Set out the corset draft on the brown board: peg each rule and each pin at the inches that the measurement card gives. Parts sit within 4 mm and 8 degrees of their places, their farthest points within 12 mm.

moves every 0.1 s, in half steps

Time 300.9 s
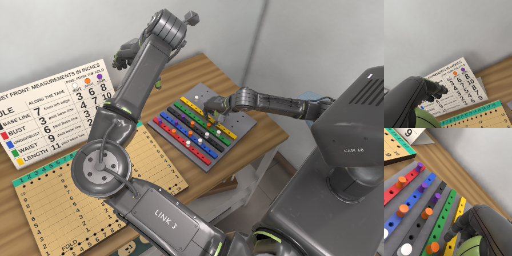C554 R536729429500600500426500567013t515527624i515567625m507543569r490541562l478540556e630687407 L476639395501600499574499433096t515512623i521394624m504394625r487393622l472396602e471612309

R553488541t500500501m500500502r500500502l501499504
R562500547m500500502r500500502l500500502
R553516541m500500502r500500502
R537526529m500500502r500500502l500500501e528480502
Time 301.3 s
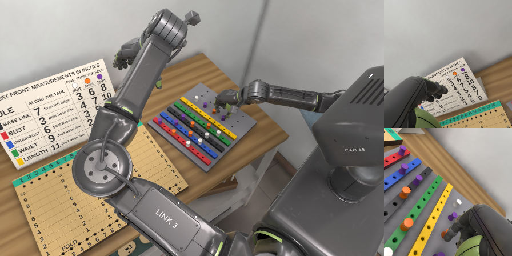C554 R548731439500600500426500567013t515527625i515567625m507543571r490541564l478539559e641679409 L477639395501600499574499433096t515512623i521394624m504394625r487393622l472396602e471612309

R518532513m500500502e512496499
R504532502m500500502
R501528498r500500501
R502520496m499501502
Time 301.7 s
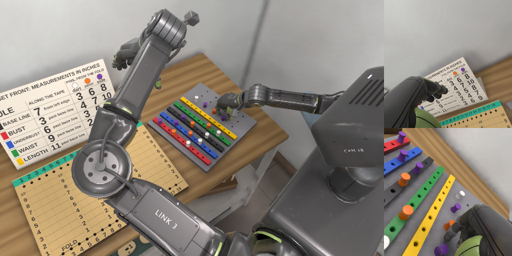C554 R549738440500600500426500567013t515527625i515567625m507543573r490541566l479539560e642680408 L476639395501600499574499433096t515512623i521394624m504394625r487393622l472396602e471612308

hold
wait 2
R499498497
Rt500506500i500496500
hold
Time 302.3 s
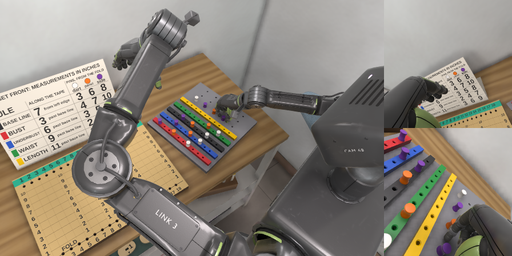C554 R549738440500600500426500567012t515528625i516566625m506544574r490541566l479539560e642681407 L477639395501600499574499433096t515512623i521394624m504394625r487393622l472396602e471612308

R501496498
Rt500505500i500496500
Rt500505500i500496500
Rt500505500i500496500
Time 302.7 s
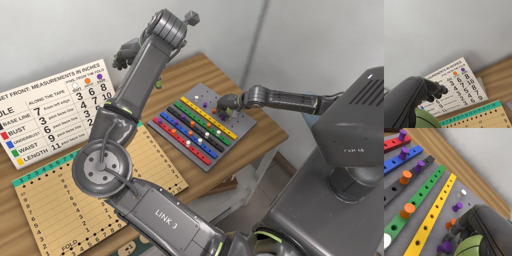C554 R549738440500600500426500567003t515534625i516561625m506544575r490541566l479539560e642680407 L477639395501600499574499433096t515512623i521394624m504394625r487393622l472396602e471612309

Ri500496500
Rt500504498i500497499m500500499
Rt500511496i501491497m500500497r500500498l500500498
Rt501517493i502485494r500500497l501500497
